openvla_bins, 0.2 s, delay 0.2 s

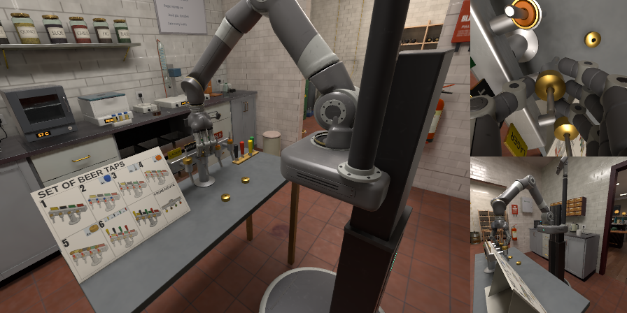R -144 -29 994, 6 91 42, 48 34 -81, 37, tips 0 -29 177, 30 20 178, 0 32 179, -30 20 178. Base. Camera 1392, -6 -91 -42

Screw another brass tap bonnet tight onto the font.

128 128 128 128 128 128 30 128 141 121 128 120 125 128 121 125 128 121 125 128 128 128
